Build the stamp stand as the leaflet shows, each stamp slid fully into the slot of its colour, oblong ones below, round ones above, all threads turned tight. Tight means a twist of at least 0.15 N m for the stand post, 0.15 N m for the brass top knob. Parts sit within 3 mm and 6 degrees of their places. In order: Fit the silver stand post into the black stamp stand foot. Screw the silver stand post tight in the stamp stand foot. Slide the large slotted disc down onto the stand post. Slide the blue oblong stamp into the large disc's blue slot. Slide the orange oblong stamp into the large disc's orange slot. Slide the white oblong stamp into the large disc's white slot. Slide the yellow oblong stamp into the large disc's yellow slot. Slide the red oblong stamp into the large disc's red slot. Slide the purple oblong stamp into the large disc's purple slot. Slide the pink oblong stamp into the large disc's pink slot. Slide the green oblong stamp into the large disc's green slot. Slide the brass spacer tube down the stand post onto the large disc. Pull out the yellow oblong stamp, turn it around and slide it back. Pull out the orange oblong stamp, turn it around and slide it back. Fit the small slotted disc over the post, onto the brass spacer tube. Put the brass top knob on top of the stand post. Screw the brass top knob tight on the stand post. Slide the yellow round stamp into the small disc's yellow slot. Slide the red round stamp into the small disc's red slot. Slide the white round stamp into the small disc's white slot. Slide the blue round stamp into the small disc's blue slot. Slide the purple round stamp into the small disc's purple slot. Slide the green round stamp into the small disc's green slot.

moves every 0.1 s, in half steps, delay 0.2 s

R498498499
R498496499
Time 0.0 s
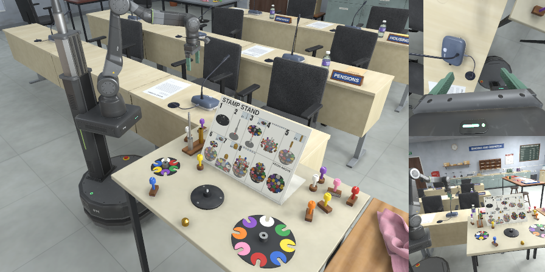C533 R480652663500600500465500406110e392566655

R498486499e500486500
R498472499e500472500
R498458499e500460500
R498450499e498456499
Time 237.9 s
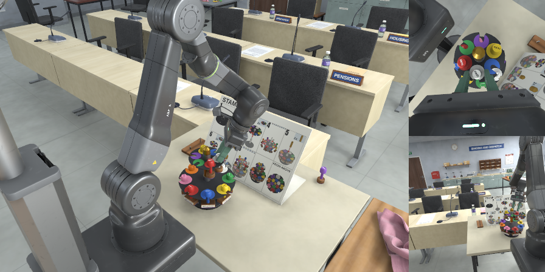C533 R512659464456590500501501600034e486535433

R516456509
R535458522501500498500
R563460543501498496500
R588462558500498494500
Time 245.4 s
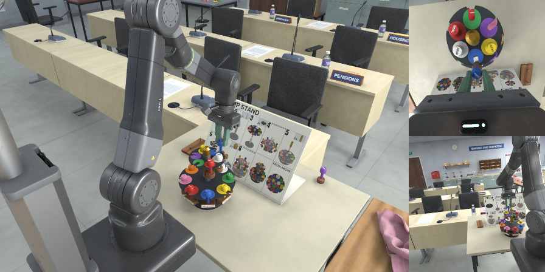C533 R514657479494600493427500568024e472532435

R484512483
R492512492500500500510
R499508498
hold
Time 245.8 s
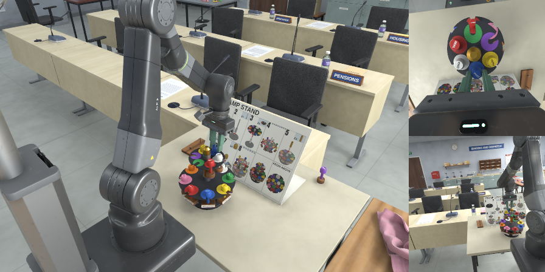C533 R510659474494600493427500568024e471532433

hold
hold
hold
R499482498
R503466497500500500514
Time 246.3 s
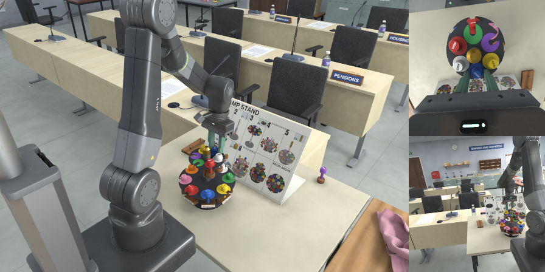C533 R510660474494600493427500568034e471532434

R515454492500502500500
R532454484500508500500
R564470472500522500500
R591490463501536498500
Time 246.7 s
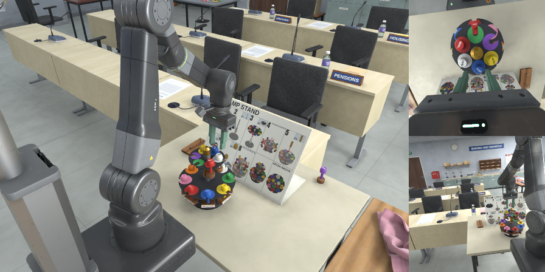C533 R513651473494600494429500570048e470530428

R612510457501552496500
R617520452502564494500
R621526453502570492500
R625530456503572490500
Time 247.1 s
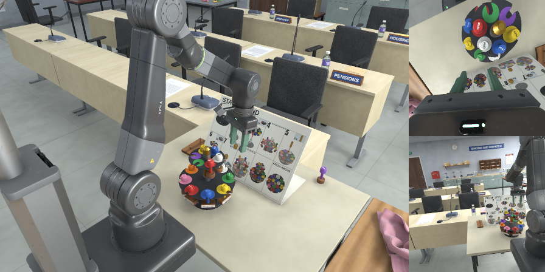C533 R535652464494600497458500591048e480532428

R624534464501572490500
R626536473500572494500
R627536486501572498500
R626538496501572504500
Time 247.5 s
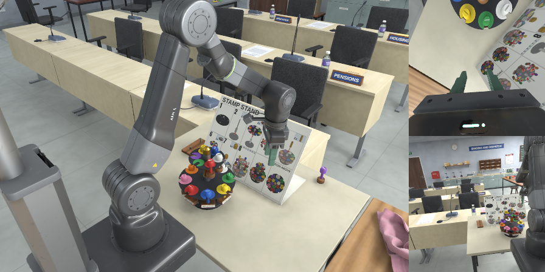C533 R561659457498600500509500600048e498539431

R623540512508572517500
R619542527515572527500
R612544544525570530500
R603546560531570530500
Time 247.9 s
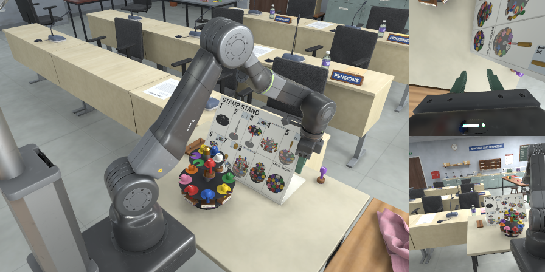C533 R588667459487599509559500581048e521556434

R592548578531570523500
R580552591527566516500
R562550596517550507500
R545546592508532500500
